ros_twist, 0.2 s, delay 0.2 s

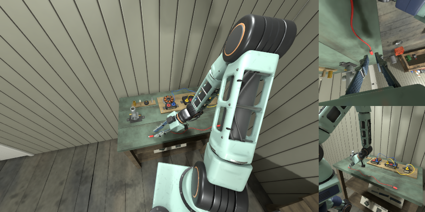R 293 201 51, -21 68 -71, -96 -29 0, 25. Base. Camera -4 145 682, 63 9 -77, 14 -99 0

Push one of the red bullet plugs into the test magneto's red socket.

twist: {linear: {x: -0.017, y: 0.048, z: -0.051}, angular: {x: 0.00, y: 0.00, z: 0.00}}
gripper: {position: 0.025}
cmd_vel: {linear: {x: 0.000, y: 0.000}, angular: {z: 0.00}}
